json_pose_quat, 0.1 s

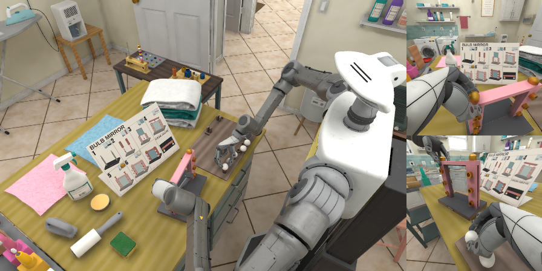R 470 -83 61, -29 50 -82, 87 50 0, 23, tips 15 30 134, 25 68 135, 6 70 135, -11 46 60. L 566 229 212, 8 -54 -84, -99 -14 0, 24, tips 15 -30 134, 25 -70 135, 5 -70 135, -11 -46 60. Base. Camera 157 669 1120, 35 -60 -72, -87 -50 -1
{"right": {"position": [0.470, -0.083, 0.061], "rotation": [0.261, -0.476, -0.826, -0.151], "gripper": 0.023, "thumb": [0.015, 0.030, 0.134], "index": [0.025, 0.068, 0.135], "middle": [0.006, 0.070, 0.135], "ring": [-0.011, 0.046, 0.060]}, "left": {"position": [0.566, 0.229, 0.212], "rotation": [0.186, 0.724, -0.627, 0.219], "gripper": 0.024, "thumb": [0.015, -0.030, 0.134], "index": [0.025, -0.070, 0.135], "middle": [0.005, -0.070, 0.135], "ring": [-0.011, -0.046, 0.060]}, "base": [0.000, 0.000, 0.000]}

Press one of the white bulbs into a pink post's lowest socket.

{"right": {"position": [0.470, -0.070, 0.082], "rotation": [0.230, -0.458, -0.846, -0.148], "gripper": 0.008, "thumb": [0.017, 0.060, 0.123], "index": [0.023, 0.051, 0.129], "middle": [0.006, 0.055, 0.129], "ring": [-0.011, 0.047, 0.059]}, "left": {"position": [0.565, 0.229, 0.212], "rotation": [0.187, 0.725, -0.626, 0.218], "gripper": 0.009, "thumb": [0.019, -0.071, 0.115], "index": [0.022, -0.046, 0.126], "middle": [0.005, -0.048, 0.125], "ring": [-0.011, -0.046, 0.061]}}
